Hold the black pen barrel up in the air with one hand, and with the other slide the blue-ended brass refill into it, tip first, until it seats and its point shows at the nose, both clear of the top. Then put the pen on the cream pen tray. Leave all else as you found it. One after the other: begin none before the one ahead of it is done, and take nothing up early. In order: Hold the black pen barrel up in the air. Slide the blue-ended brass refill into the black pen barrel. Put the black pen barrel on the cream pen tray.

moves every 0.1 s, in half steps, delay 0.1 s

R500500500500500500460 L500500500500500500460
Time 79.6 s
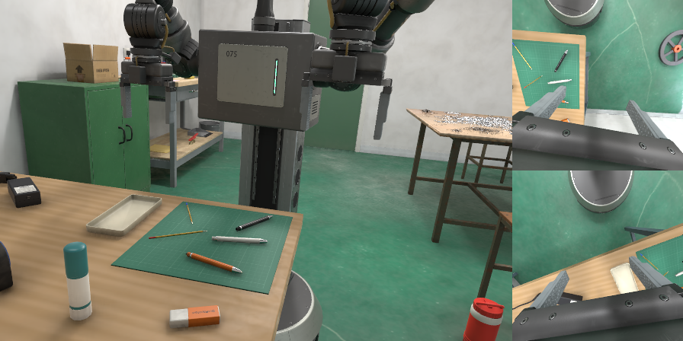C518 R437540469500600500592500461110e411431515 L534529401500600500592500461110e582450440

R500500500500504500460 L496506502500502500460
R502502500500508500460e491508495 L489514507500504500460
R504502498500516500460e481514492 L478532517498508500460
R503504496500526500460e474522487 L465550525498514502460
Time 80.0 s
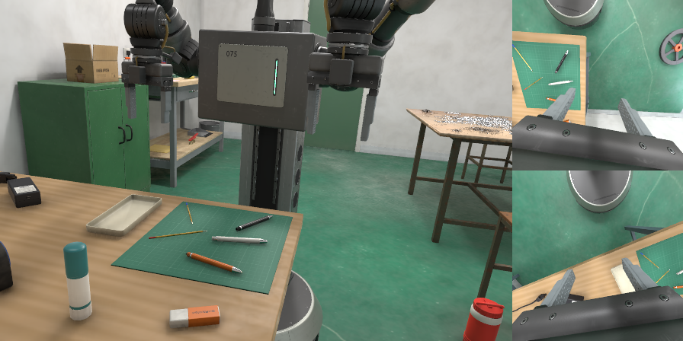C518 R437541469500600500590500456071e410433514 L532532402500600500591500458064e581451439

R503506494500534500460e472526485 L454568532498518502468
R503506494500538500471 L446574535496520502500
R505506493500540500500e484520486 L444578537496522502500
R505506495500540500500e480524484 L444580539496522502500e470548468
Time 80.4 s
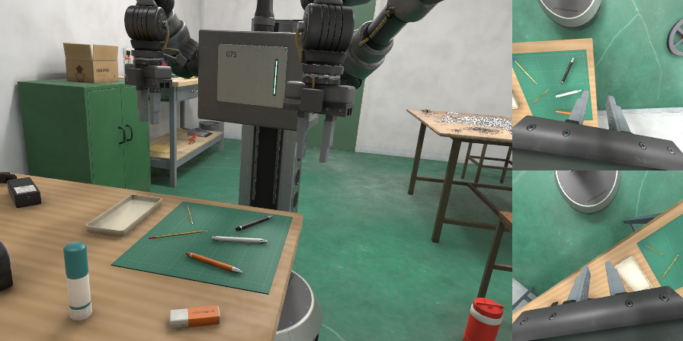C518 R438542468500600500576500435028e406437512 L522547409499600498584500446032e577458434

R507506495500540500500 L444580539497522504500e467556466
R505506493500540500500 L444578537497522504500e462556469
R507506493500540500500 L446574535496522502500e455546475
R505506495500538500500 L452570534498520502500e451542480
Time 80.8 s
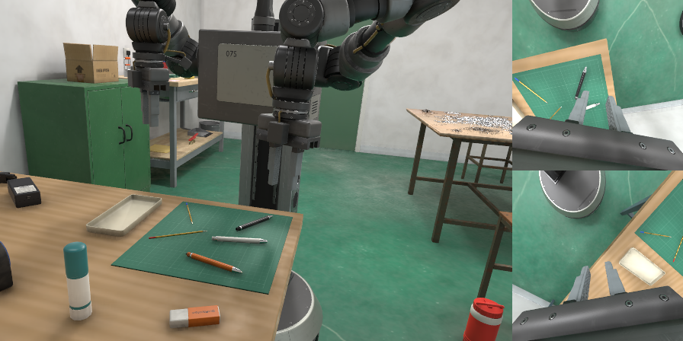C518 R439543467500600500554500416028e404440509 L511563416497600496575500434032e569468428

R505506495500540500500 L459558529498516502500e460534485
R505506495500540500500 L472540522498512502500
R505506493500540500500 L485520510
R505506493500540500500 L495508505
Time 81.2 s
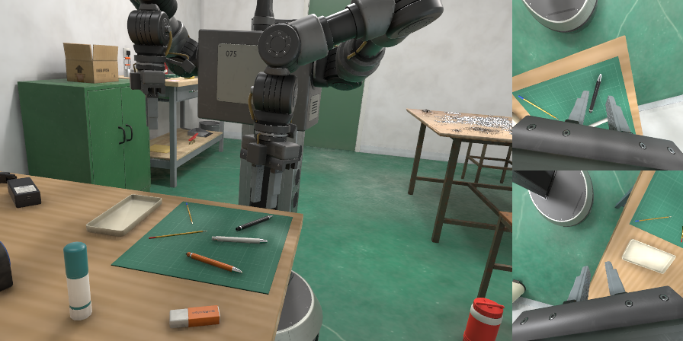C518 R440544465500600501529501404028e404442507 L505572421495600495569500428032e562474425

R505506495500538500500
R505506495500536500500
R503504496500530500500
R503502496498520500500
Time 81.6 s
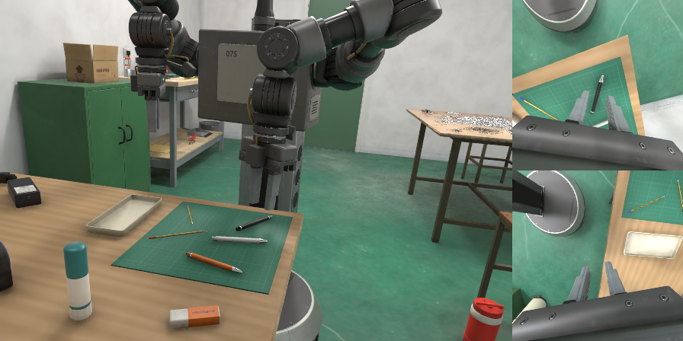C518 R441545464500600501504501400028e404444505 L505572421495600495569500428032e562474425

R502500498498510500500
R502500500500504500500
hold
hold
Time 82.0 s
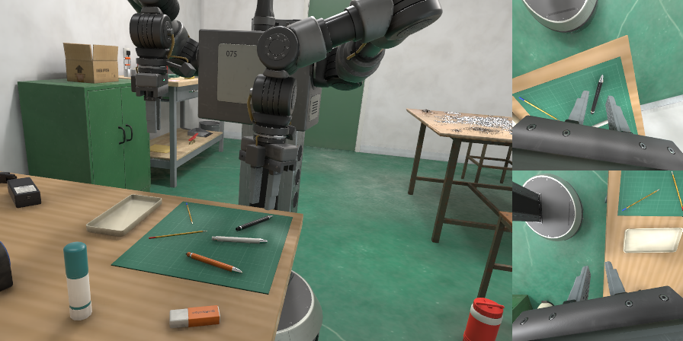C518 R441546464500600500499500400028e404444505 L505572421495600495569500428032e562474425

L500500500500500500494
L500506500
L500514500
L500526498
L500534498
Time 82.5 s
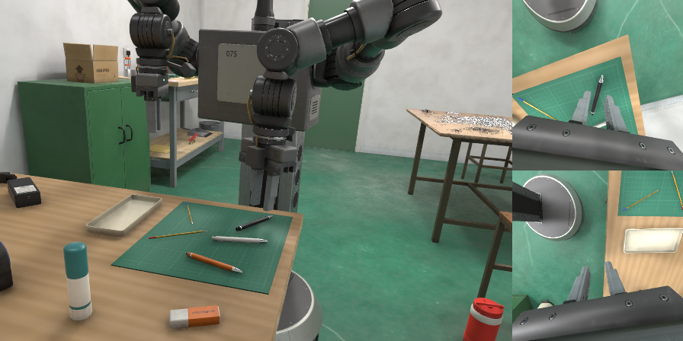C518 R441546464500600500500500400028e404444505 L505573421495600495569500428026e562476425

L502536500
L502528500
L500518500
L500508500
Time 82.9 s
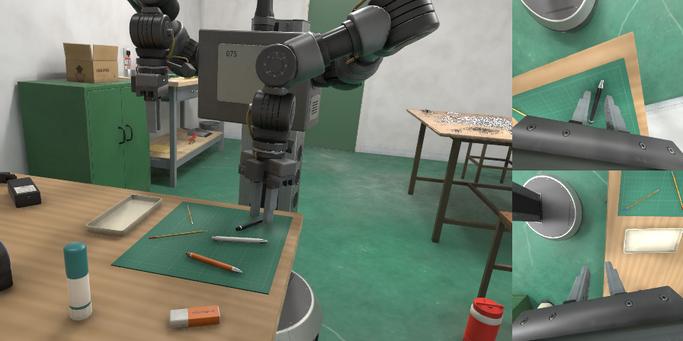C518 R441546464500600500500500400028e404444505 L505580420495600495569500428026e561480423

hold
hold
L500500500500500500474
hold
hold
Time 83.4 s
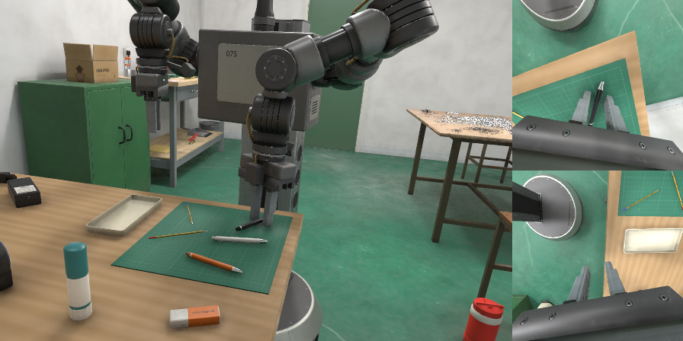C518 R441546464500600500500500400028e404444505 L505580420495600495569500428025e561480423

hold
hold
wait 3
L500488500
R500500500500502500496 L500474502500502500500
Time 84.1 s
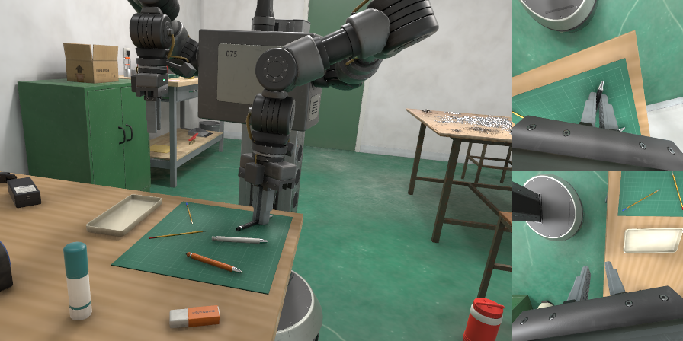C518 R441546464500600500500500400028e404444505 L505580420495600495569500428008e561480424

R502504498500506500500 L498452502502504502500e511464511
R507508493500510500500 L497436506506508503500e518456514
R514514486500520500500 L491428509513516506500e526456515
R520520479500530500500 L490428513519524510500
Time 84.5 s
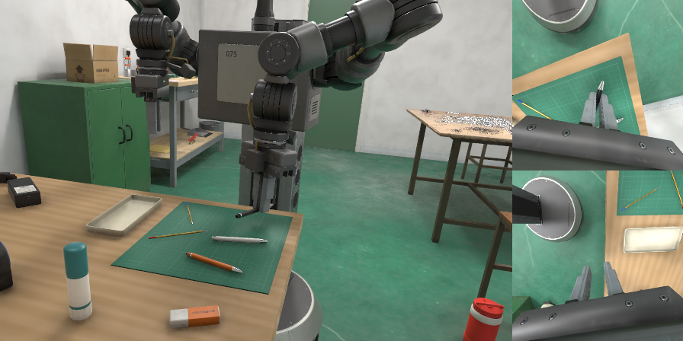C518 R442547463500600500494500400024e405445503 L504570421493600498566503425008e564472426

R523526475500536500500 L488430516524528511500
R525528473500540500500 L486430516526528513500
R525528473500540500500 L486430518526528513500
R525528473498540500500 L486428518526530513500
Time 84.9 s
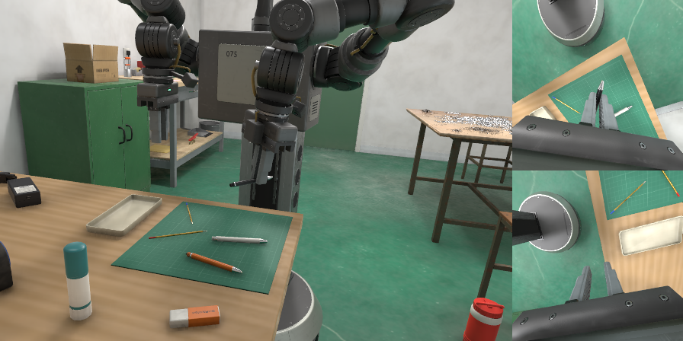C518 R447552458500600501469501405024e409451496 L502556424486598516550520416008e569468428

R525528473498540500500 L488430518526530513500e498472512
R525528473500540500500 L488430518524530513500
R525526473500538500500 L488432518524528511500
R525526473500538500500 L490436515522526511500
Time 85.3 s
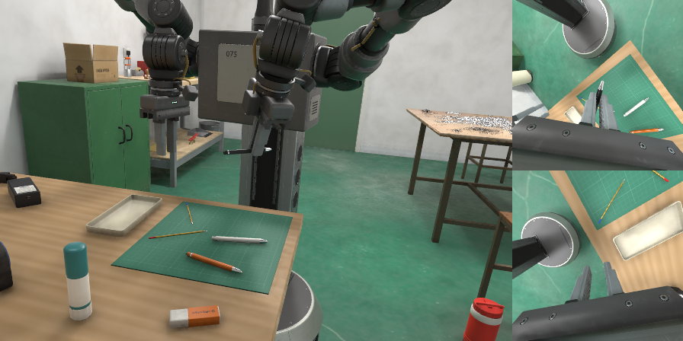C518 R452557452500600501444500417024e413457490 L499542428483592535529539413008e568462430

R525528475498540500500 L493452511517520508500
R525528473498540500500 L495468507511512505500
R525528473498540500500 L497486504506506501500
R525528473500540500500
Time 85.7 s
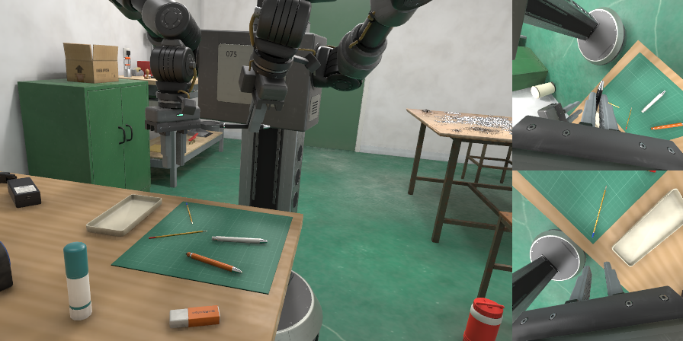C518 R457563447500600500424500435024e418464485 L498533430484587547517549414008e565459432

R525528473500540500500
R525526473500538500500
R523526475500536500500
R521524477498534500500e526524485
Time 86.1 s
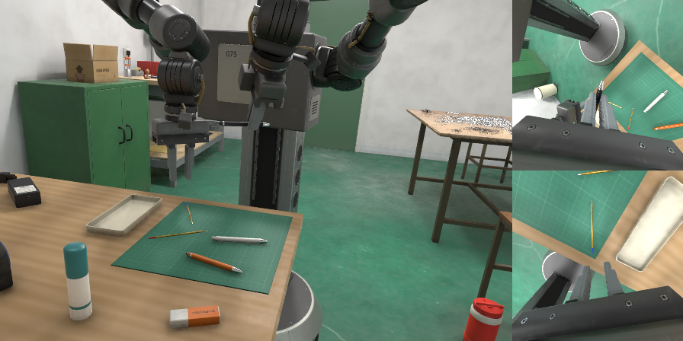C518 R462568441500600500409500458024e423471480 L498533430484587547516550415008e565459432

R516518482498526500500
R511510489498518500500
R505504495
hold
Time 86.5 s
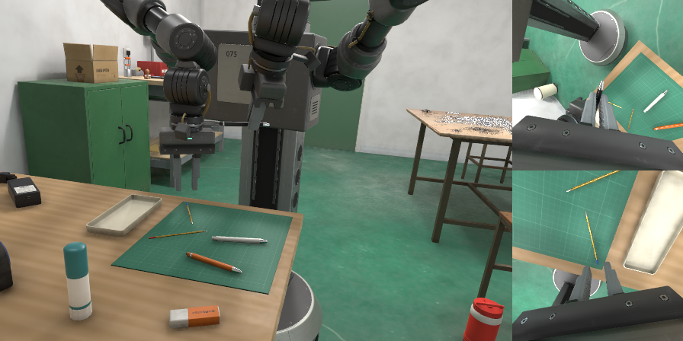C518 R465572438500600500403500474024e426473478 L498533430484587547516550415008e565459432

hold
R500500500
hold
R500504500500500500494
R500510500
R500520500
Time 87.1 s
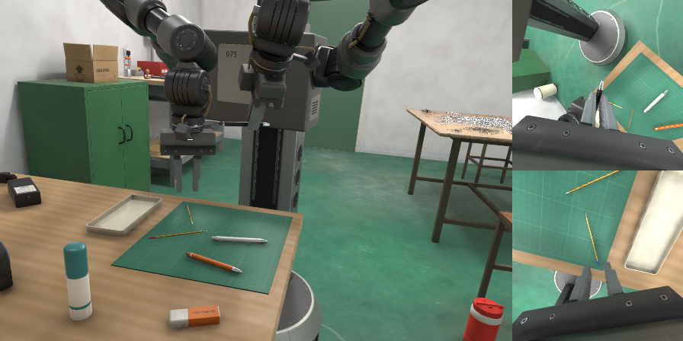C518 R465572438500600500403500475018e426474478 L498533430484587547516549415008e565459432

R500530500
R500536500
R498534500
R498524500
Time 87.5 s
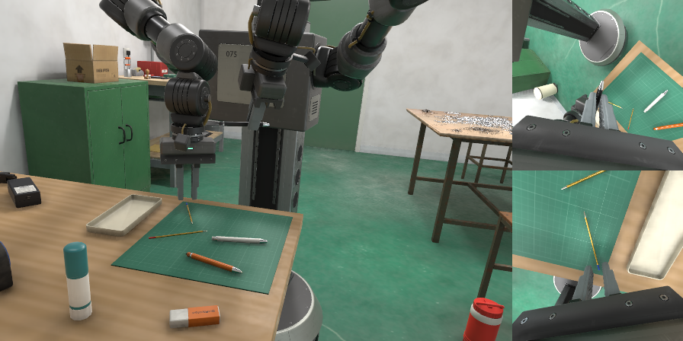C518 R465578438500600500403500475018e426479477 L498533430484587547516549415008e565459432

hold
R500504502
hold
R500502500500500498482
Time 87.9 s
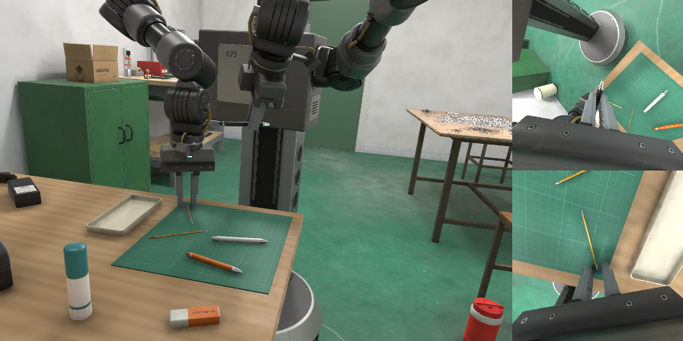C518 R465581438500600500403500475018e426480476 L498533430484587547516549415008e565459432

hold
hold
hold
hold
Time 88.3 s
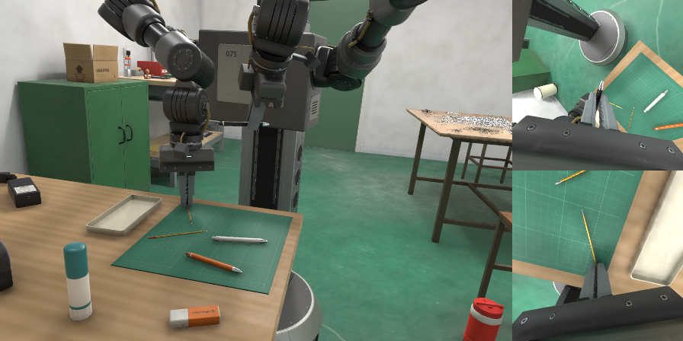C518 R464581438500600500403500475002e426480477 L498533430484587547516549415008e565459432

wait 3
R502488500
R502474500500498500500
R498454498498494502500
R494444497497486504500
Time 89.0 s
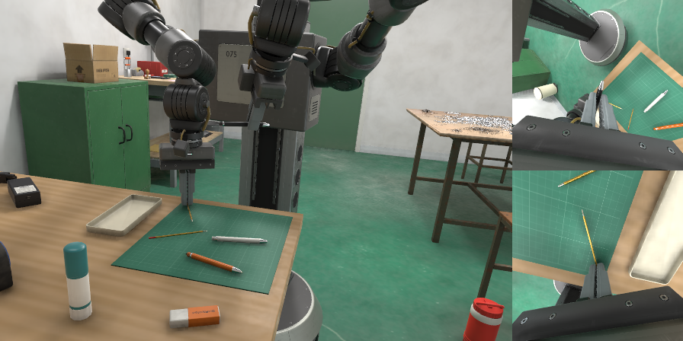C518 R465578438500600499404500474002e426477477 L498533430484587547516550415008e565459432

R491444491493476505500
R488454487491468505500
R486462486489464507500
R486464484487462508500
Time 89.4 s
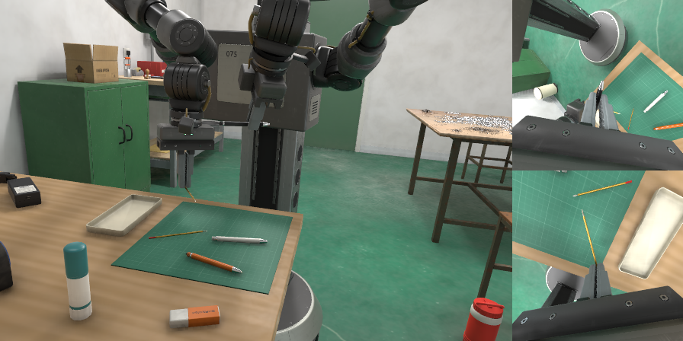C518 R463567436497600494410495457002e426468481 L498533430484587547516550415008e565459432

R486462484487462508500
R486462484487462508500
R486464484487462508500e499460520
R486464484487462508500
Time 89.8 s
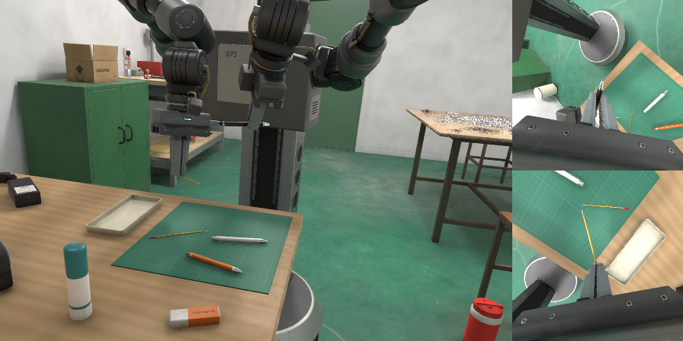C518 R460560432495599484425485436002e425461484 L498533430484587547516550415008e565459432

R488464483487462508500
R488464483487462508500
R488464483487462508500
R488464483487462508500
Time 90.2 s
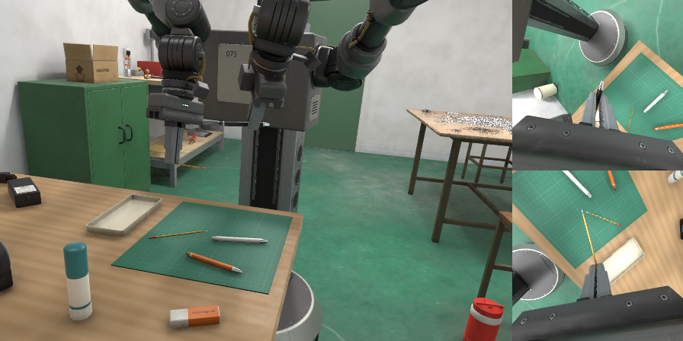C518 R457553429495596474445475420002e424454488 L498533430484587547516550415008e565459432

R488464485487462508500
R488462485487462508500
R488464485487462508500
R490464483487462508500
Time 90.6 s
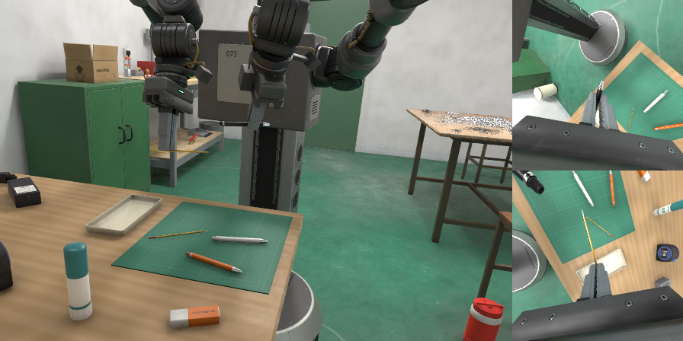C518 R455546426498593464469465411002e420449493 L498533430484587547516550415008e565459432

R490464485487460508500
R490462485487462508500
R490462485487462508500
R494466487489464507500
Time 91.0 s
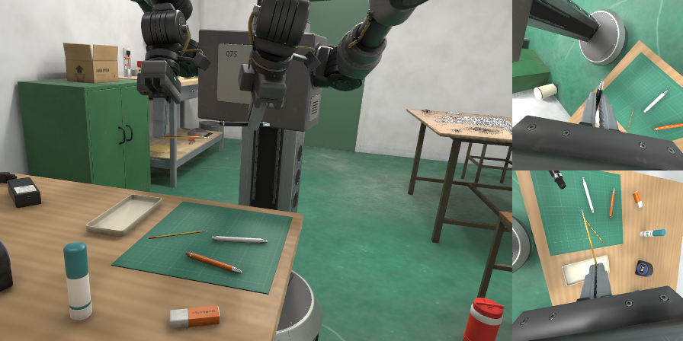C518 R453538423504590456496456410002e415446497 L498533430484587547516550415008e565459432

R503472492491470505500
R512480497493478505500
R518488500e511490505
R518496502498496500500e514492502
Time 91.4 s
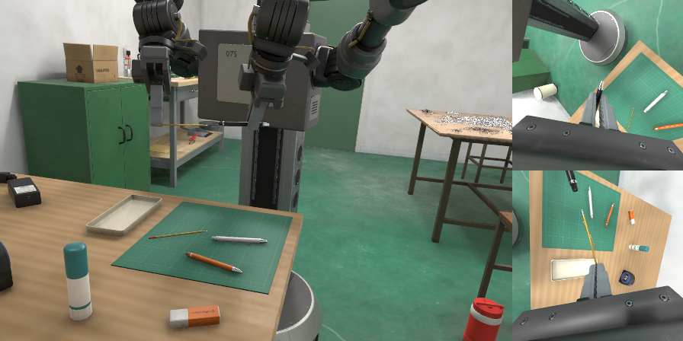C518 R454533421509587452515451414002e414444500 L498533430484587547516550415008e565459432

Re508496501
R504500501
hold
hold
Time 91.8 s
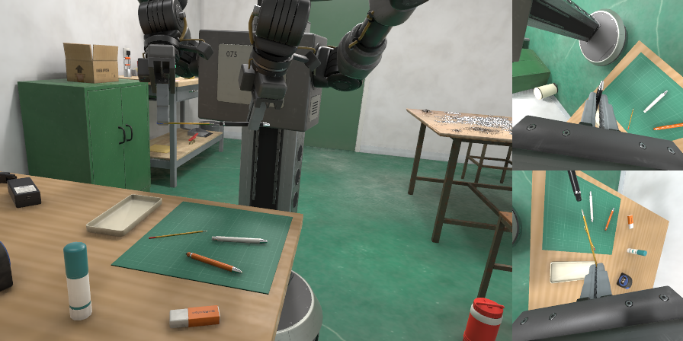C518 R456533421510587451515450415002e415443500 L498533430484587547516550415008e565459432

hold
hold
R502500500
R506500501500498500500
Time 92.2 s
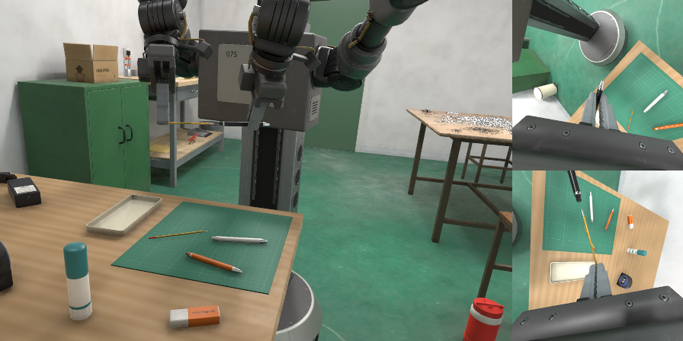C518 R456533421510587451515450415002e415443500 L498533430484587547516549415008e565459432

R508500503
R512500502
R514500502
R516500502
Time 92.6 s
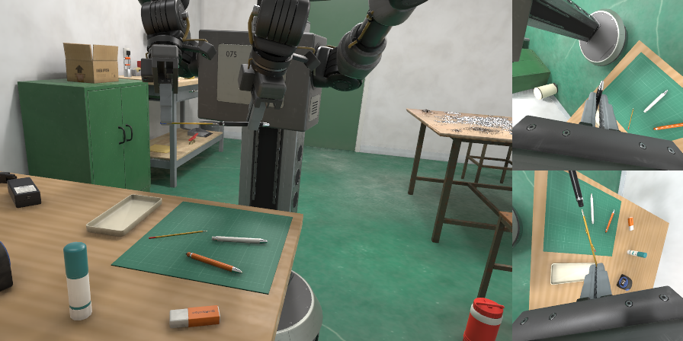C518 R458533422510587451516450415002e416443499 L498533430484587547516549415008e565459432

R517498504
R521498505
R529498506
R537500507
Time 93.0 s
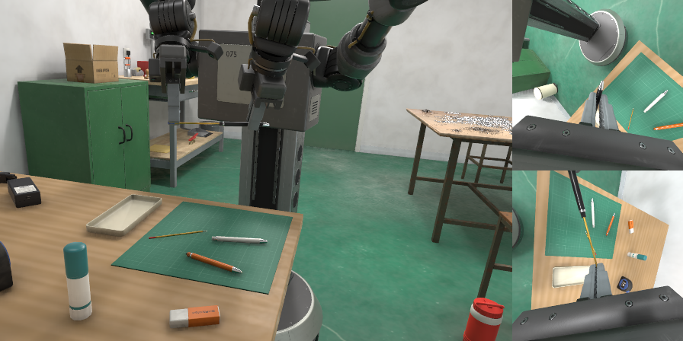C518 R462533423510587451516450415002e419443499 L498533430484587547516549415008e565459432

R543500509
R546500510
R548500510
R545500508
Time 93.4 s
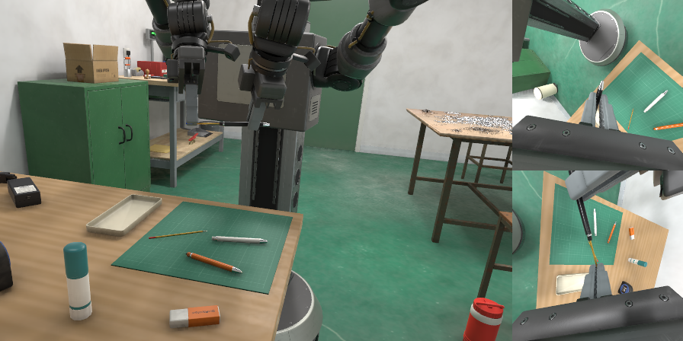C518 R471533424510587451516450415002e425442497 L498533430484587547516550415008e565459432

R541500509
R531500506
R519500504
R510498503
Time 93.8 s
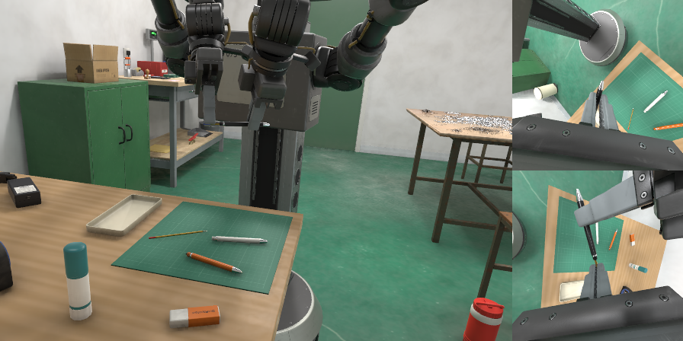C518 R478533425510587451516450415002e430442496 L498533430484587547516550415008e565459432

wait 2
R500500500
hold
R498500500500500500511
hold
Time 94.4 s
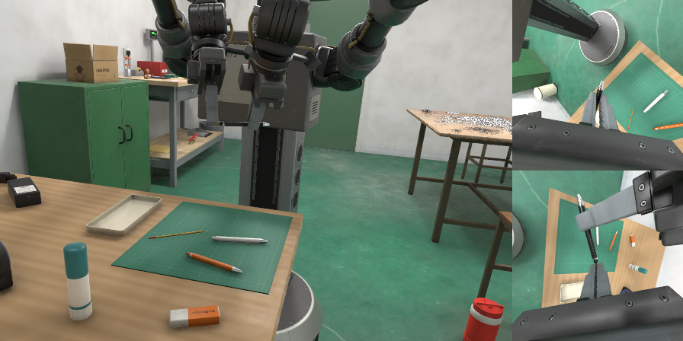C518 R478533426510587451516450415002e431442496 L498533430484587547516550415008e565459432

hold
hold
R498500498
R492502497
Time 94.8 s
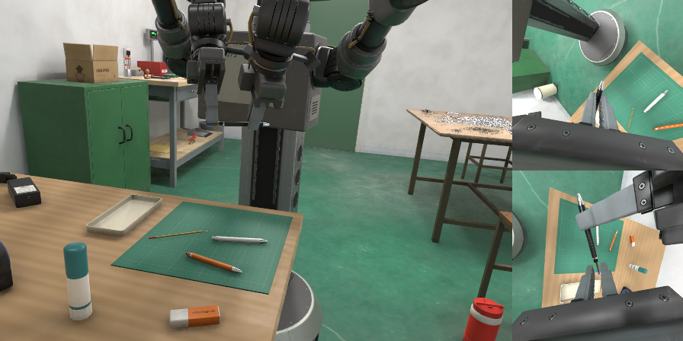C518 R478533426510587451516450415013e430442496 L498533430484587547516549415008e565459432

R483502496
R475504493
R473504493
R477504495500500502500
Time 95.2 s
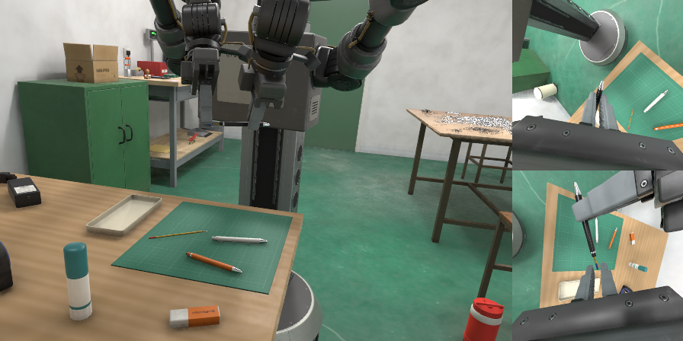C518 R474533424510587451516450415013e427443496 L498533430484587547516549415008e565459432

R486502498
R494500499
hold
hold
R500500500500500500487
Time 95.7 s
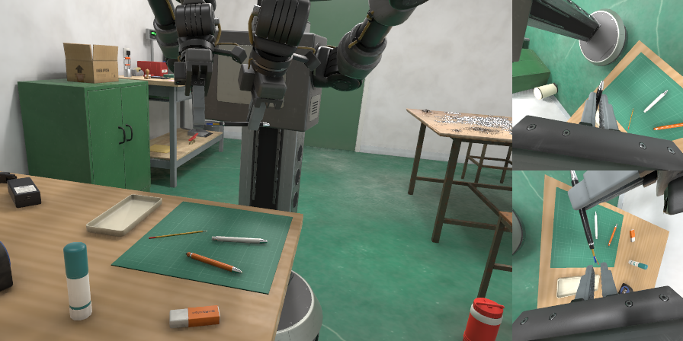C518 R472534424509587452517451415013e426443496 L498533430484587547516549415008e565459432

hold
hold
hold
R502500502
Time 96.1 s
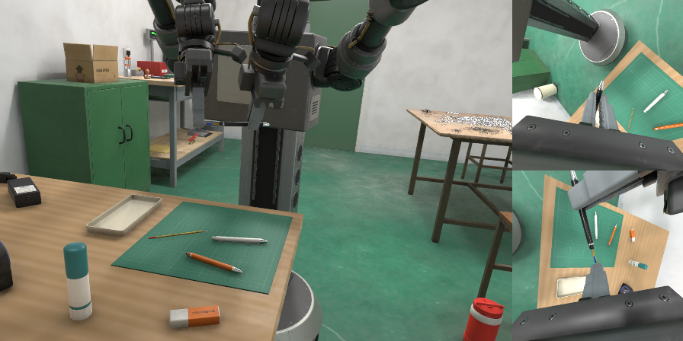C518 R472534424509587452517451415000e426443496 L498533430484587547516550415008e565459432

R504500501
R510498503
R517498504
R521500503
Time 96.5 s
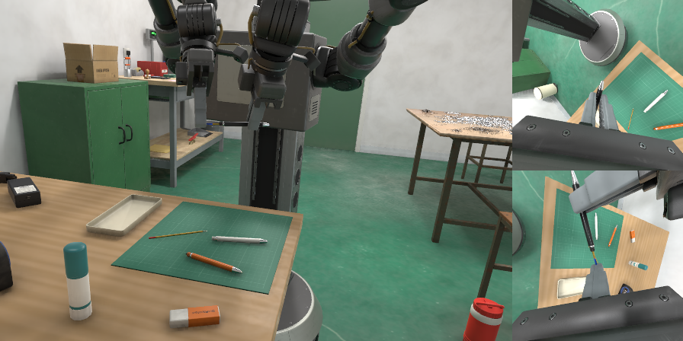C518 R474534424509587452517451415000e428443496 L498533430484587547516550415008e565459432

R521500503
R519500504
R517500504
R515500504
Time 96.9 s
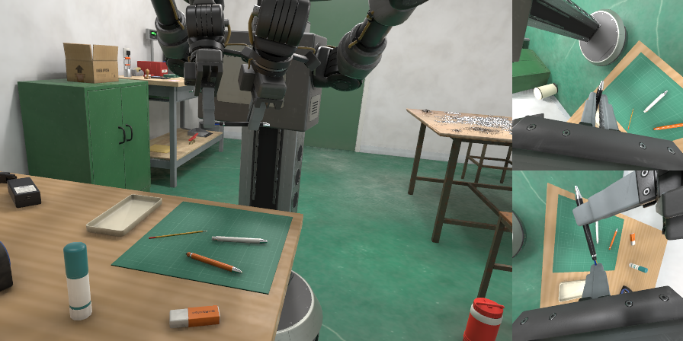C518 R477534425509587451516451415000e431443496 L498533430484587547516550415008e565459432

R515500504
R510500503
R508500501
R506498501
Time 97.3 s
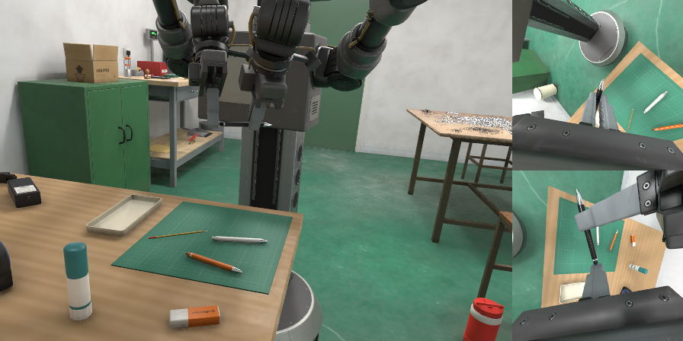C518 R479534425509587451516451415000e432443495 L498533430484587547516550415008e565459432

hold
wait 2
R494500501
R480498502500500498530 L494500501
R457492513e462486519 L486506500498496500500
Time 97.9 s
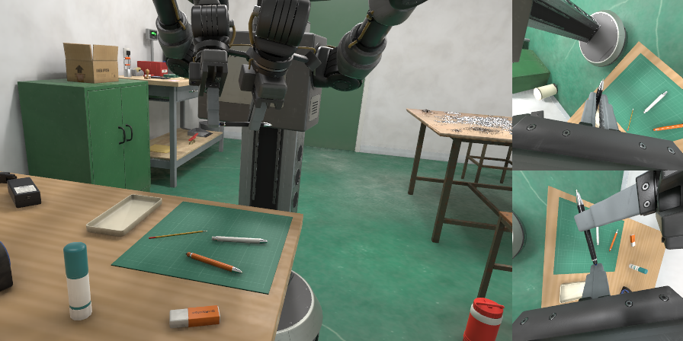C518 R478534425509587451517451415000e431443496 L498533430484587547516549415008e565459432

R439482530500500498500e444476533 L476514499496490497500
R430470553e430466553 L455528498491480493500
R426462572e426462566 L437538498487472490500
R429456579e427460578 L425546495485468490500
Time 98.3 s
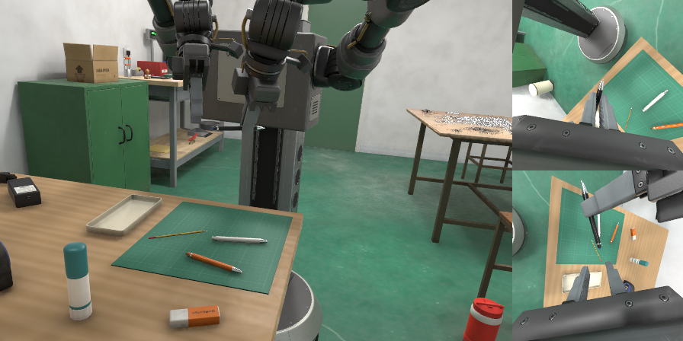C518 R467530432510587451516450415030e418437505 L492537429483589542526545415008e560463430

R430454581e430462583 L421548494483466490500
R432456581502500500500e431466589 L421552494482464488500
R432456581 L423550494482464488500
R430456583 L421550494482464488500
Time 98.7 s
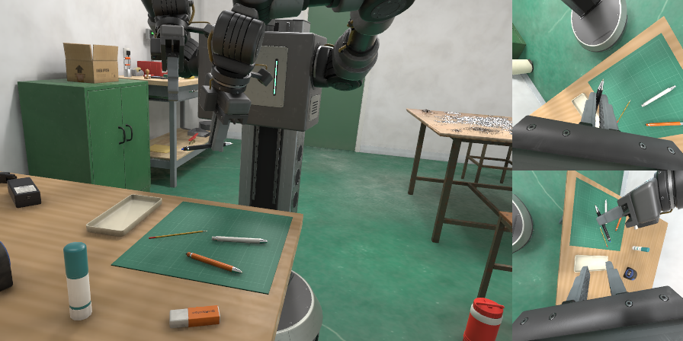C518 R453521449510587451516450415030e404430523 L476547428482594528549533419008e546468429

R432456581e419500595 L421550494482464488500
R433458579e419512593 L421550494482464488500
R438462570e422524582 L423550494482464488500
R452470554e442522566 L425550493482464488500
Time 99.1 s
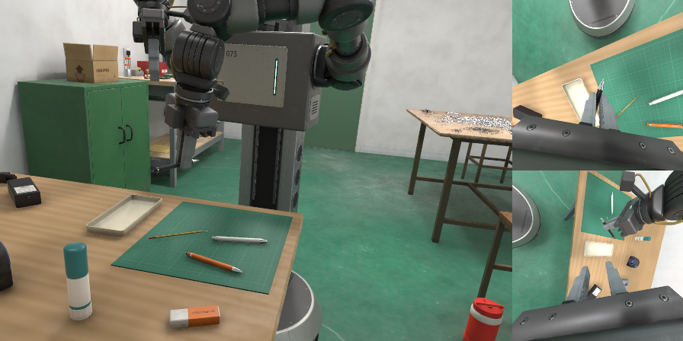C518 R440512465510587451516450415030e388431542 L460557427486598513570519431008e527474433

R468480536e465514545 L425548493482464488500
R486490518e487504522 L429546493484466488500
L435544492484468488500e396550557
L449536496487474492500e419546548
